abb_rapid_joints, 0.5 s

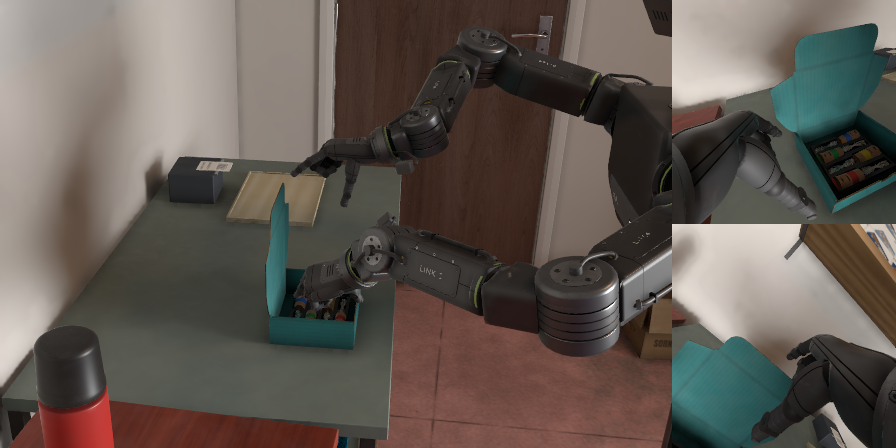R joints 106 22 -108 100 32 -71 98, 635 -22 257, 50 -1 -87, 87 -1 50, 61, tips 13 -10 103, 13 89 104, 5 37 63, -8 34 56, -18 32 51. L joints 77 49 -86 95 68 -38 64, 607 130 130, 0 -53 -85, -100 1 0, 60, tips 13 11 103, 13 -88 104, 5 -37 63, -9 -33 56, -18 -32 52. Torso joints 697. Base. Camera 518 1278 787, 6 -91 -42, -100 -8 2
T_ROB_R: MoveAbsJ [106.0,21.9,-108.3,100.5,32.4,-71.1,97.8], vmax, fine, tool0;
T_ROB_R: g_MoveTo 60.7;
T_ROB_R: Set_thumb [13.1,-10.3,103.2];
T_ROB_R: Set_index [13.0,89.2,103.5];
T_ROB_R: Set_middle [5.0,36.8,62.7];
T_ROB_R: Set_ring [-8.0,33.7,55.6];
T_ROB_R: Set_little [-18.1,32.4,50.6];
T_ROB_L: MoveAbsJ [76.8,49.2,-86.5,95.5,67.8,-38.1,63.6], vmax, fine, tool0;
T_ROB_L: g_MoveTo 60.2;
T_ROB_L: Set_thumb [12.7,10.6,103.2];
T_ROB_L: Set_index [12.9,-87.7,104.3];
T_ROB_L: Set_middle [4.9,-36.8,62.6];
T_ROB_L: Set_ring [-8.7,-33.5,56.2];
T_ROB_L: Set_little [-17.6,-32.1,52.1];
Set_torso [696.9];
Set_base [0.0,0.0,0.0];

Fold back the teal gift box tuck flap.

T_ROB_R: MoveAbsJ [104.9,20.3,-107.9,93.1,33.2,-66.4,94.5], vmax, fine, tool0;
T_ROB_R: g_MoveTo 39.5;
T_ROB_R: Set_thumb [13.1,4.6,104.5];
T_ROB_R: Set_index [13.0,72.6,105.3];
T_ROB_R: Set_middle [5.7,36.5,62.7];
T_ROB_R: Set_ring [-8.0,33.8,55.5];
T_ROB_R: Set_little [-17.8,32.4,51.3];
T_ROB_L: MoveAbsJ [75.2,46.0,-86.8,93.1,64.8,-37.1,65.6], vmax, fine, tool0;
T_ROB_L: g_MoveTo 46.3;
T_ROB_L: Set_thumb [12.8,0.3,104.3];
T_ROB_L: Set_index [12.9,-76.8,105.4];
T_ROB_L: Set_middle [5.1,-36.4,63.1];
T_ROB_L: Set_ring [-8.8,-33.5,56.2];
T_ROB_L: Set_little [-17.6,-33.2,49.7];
Set_base [-0.1,0.2,0.0];
